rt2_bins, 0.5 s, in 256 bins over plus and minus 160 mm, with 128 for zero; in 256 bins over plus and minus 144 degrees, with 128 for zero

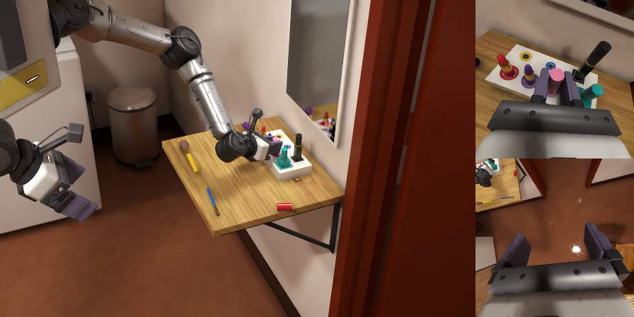R 505 -226 1319, 38 56 -74, 80 -59 -4, 94. L 450 610 911, 33 88 -34, 93 -35 0, 23. Base. Camera 1188 -824 2016, -42 69 -58, 85 52 1

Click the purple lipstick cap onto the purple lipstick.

0 128 128 128 128 128 128 0 128 128 138 128 128 128 164 128 128 128
